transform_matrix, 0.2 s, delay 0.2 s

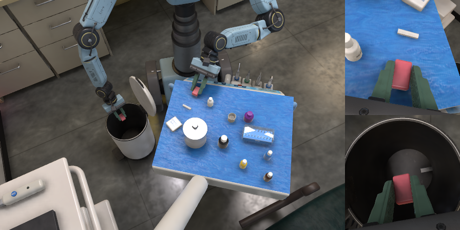R 320 -425 412, 30 19 -93, 48 -88 -2, 24. L 459 -27 773, 55 -46 -69, -64 -77 1, 24. Camera 1084 -141 1743, -48 0 -88, 14 99 -8
right matrix: 0.821 0.484 0.305 0.320 0.445 -0.875 0.190 -0.425 0.358 -0.020 -0.933 0.412; gripper: 0.024
left matrix: 0.539 -0.635 0.553 0.459 -0.438 -0.772 -0.461 -0.027 0.719 0.007 -0.695 0.773; gripper: 0.024

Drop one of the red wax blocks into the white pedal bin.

right matrix: 0.824 0.482 0.300 0.317 0.450 -0.876 0.172 -0.429 0.345 -0.007 -0.938 0.389; gripper: 0.051
left matrix: 0.540 -0.635 0.553 0.459 -0.437 -0.773 -0.460 -0.026 0.719 0.007 -0.695 0.765; gripper: 0.051
